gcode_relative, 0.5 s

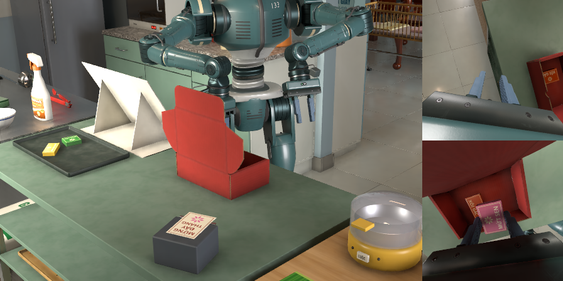R 547 -267 145, -1 -2 -100, -93 -38 2, 49. L 556 12 165, 40 1 -92, 1 -100 -1, 32. Base. Camera 2217 -669 777, -91 21 -36, 23 97 -3

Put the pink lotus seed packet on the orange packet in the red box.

T1 G91 G1 X46.7 Y21.7 Z-71.9 A0.7 B0.0 C5.3 S46.3
